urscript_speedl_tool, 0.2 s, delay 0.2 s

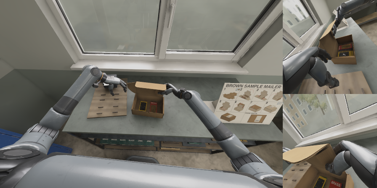R 132 535 442, -88 48 1, 1 0 100, 10, tips 17 34 122, 25 60 124, 6 61 124, -14 67 121. L -159 517 424, 12 98 -13, -91 6 -41, 70, tips 17 -3 124, 28 -90 125, 6 -90 125, -16 -91 121. Base. Head 5 52. Camera 1544, 0 79 62, 100 0 0

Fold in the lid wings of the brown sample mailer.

speedl(in_tool([0.000, 0.000, 0.000, 0.00, 0.00, 0.00]), a=5) # right
rq_move(255) # right
set_thumb([0.000, 0.000, 0.000]) # right
set_index([0.000, 0.000, 0.000]) # right
set_middle([0.000, -0.005, 0.000]) # right
set_ring([0.000, 0.000, 0.000]) # right
speedl(in_tool([-0.084, -0.057, -0.034, 0.32, 0.61, -0.84]), a=5) # left
rq_move(67) # left
set_thumb([0.000, 0.000, 0.000]) # left
set_index([0.000, 0.000, 0.000]) # left
set_middle([0.000, 0.000, 0.000]) # left
set_ring([0.000, 0.000, 0.000]) # left
set_base([0.000, 0.000, 0.00])
set_head([0.00, 0.00])
